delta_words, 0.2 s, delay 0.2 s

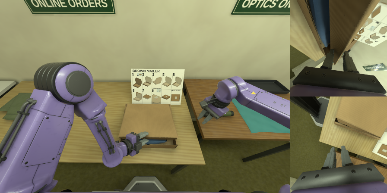R 297 489 281, -16 98 -8, -48 0 88, 20. L 1 600 231, 65 53 54, 1 -73 69, 32. Base. Head 0 48. Camera 742, 0 74 67, 100 0 0

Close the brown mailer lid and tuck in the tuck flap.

R right 0 L down 11 near 2 tipaway 2 close 2 B500500500
